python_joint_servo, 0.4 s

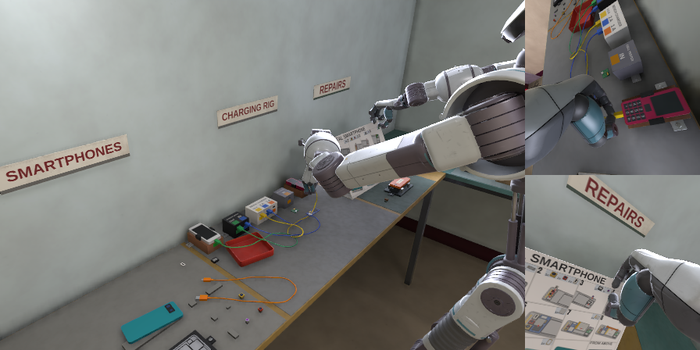R joints 114 72 -123 109 34 -42 79, 718 -445 283, 26 0 -96, 95 -17 26, 4, tips 24 41 133, 27 76 136, 9 54 93. L joints 64 6 -64 59 47 -104 158, 741 -36 42, 10 -36 -93, 39 -84 37, 0, tips 24 -49 134, 28 -67 136, 8 -56 79. Torso joints 558. Base. Camera -235 1059 825, 70 -57 -44, -63 -78 0
right.servo_j([1.989, 1.258, -2.148, 1.894, 0.591, -0.725, 1.379])
right.gripper.move(0.004)
right.move_thumb(0.024, 0.041, 0.133)
right.move_index(0.027, 0.076, 0.136)
right.move_middle(0.009, 0.054, 0.093)
left.servo_j([1.122, 0.106, -1.110, 1.026, 0.820, -1.810, 2.757])
left.gripper.move(0.000)
left.move_thumb(0.024, -0.049, 0.134)
left.move_index(0.028, -0.067, 0.136)
left.move_middle(0.008, -0.056, 0.079)
torso.move(0.558)
base.move(0.000, 0.000, 0.000)

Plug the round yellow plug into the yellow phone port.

right.move_thumb(0.024, 0.040, 0.134)
left.servo_j([1.119, 0.109, -1.109, 1.035, 0.820, -1.814, 2.761])
left.gripper.move(0.005)
left.move_thumb(0.024, -0.040, 0.133)
left.move_index(0.026, -0.076, 0.135)
left.move_middle(0.008, -0.054, 0.092)
